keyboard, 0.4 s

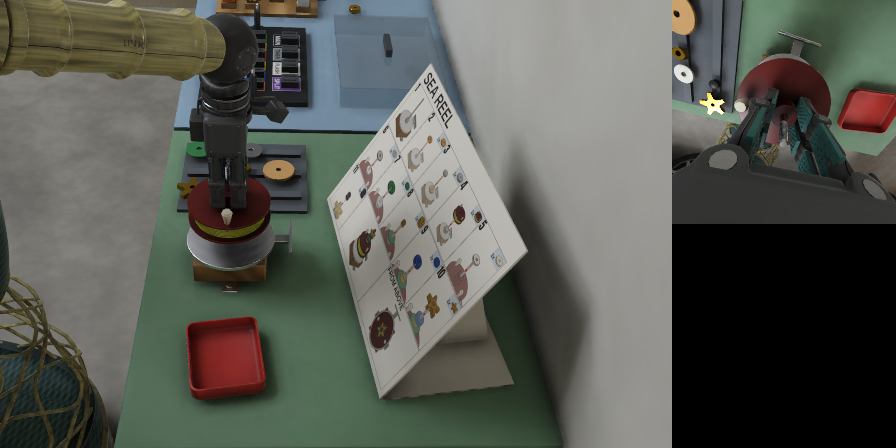R -117 739 893, -1 100 0, 3 0 -100, 26. Camera 881, 4 67 74, 100 -6 0

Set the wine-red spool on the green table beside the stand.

> d1 r87 x8
